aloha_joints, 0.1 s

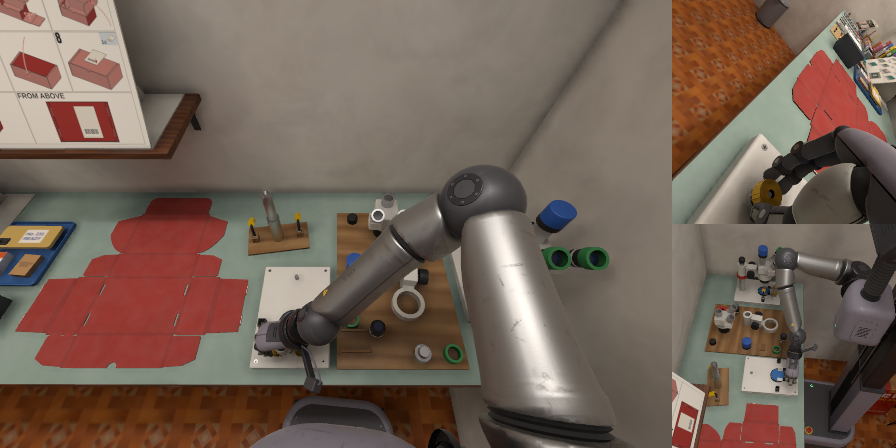R joints 102 1 45 122 -160 -24 79, 248 141 47, 1 -1 -100, -1 100 -1, 17, tips 13 23 105, 20 52 106, 5 53 105, -8 34 55. Torso joints 820. Base. Camera 124 7 683, 59 5 -81, 8 -100 0
[1.783, 0.015, 0.790, 2.138, -2.786, -0.411, 1.376, 0.22, 0.013, 0.023, 0.105, 0.020, 0.052, 0.106, 0.005, 0.053, 0.105, -0.008, 0.034, 0.055, 0.820, 0.000, 0.000, 0.000]

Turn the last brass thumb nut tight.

[1.571, 0.097, 0.919, 2.215, -2.756, -0.891, 1.525, 0.01, 0.014, 0.040, 0.100, 0.018, 0.043, 0.103, 0.005, 0.048, 0.103, -0.008, 0.034, 0.053, 0.820, 0.000, 0.000, 0.000]
